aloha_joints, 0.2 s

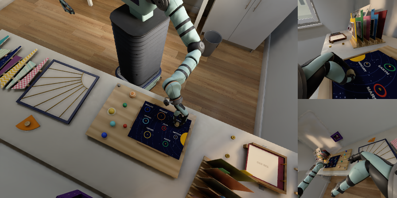R joints 49 56 -23 126 -97 60 -117, 394 -40 329, -45 86 -24, 88 38 -28, 81, tips 13 -10 103, 18 89 104, 3 90 105. L joints 0 59 11 88 38 -88 151, 404 696 52, 54 23 -81, 40 -92 1, 7, tips 13 -26 104, 13 -54 105, 5 -38 53. Torso joints 241. Base. Camera 708 705 807, -35 -25 -90, -69 72 7
[-0.002, 1.025, 0.189, 1.535, 0.660, -1.544, 2.641, 0.09, 0.013, -0.026, 0.104, 0.013, -0.054, 0.105, 0.005, -0.038, 0.053, 0.856, 0.986, -0.404, 2.191, -1.696, 1.043, -2.043, 1.00, 0.013, -0.010, 0.103, 0.018, 0.089, 0.104, 0.003, 0.090, 0.105, 0.241, 0.000, 0.000, 0.000]

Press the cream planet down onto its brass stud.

[-0.001, 1.023, 0.187, 1.532, 0.657, -1.540, 2.641, 0.00, 0.014, -0.037, 0.101, 0.015, -0.044, 0.102, 0.006, -0.038, 0.052, 0.856, 0.986, -0.403, 2.191, -1.696, 1.043, -2.043, 1.00, 0.013, -0.010, 0.103, 0.018, 0.089, 0.104, 0.003, 0.090, 0.105, 0.241, 0.000, 0.000, 0.000]
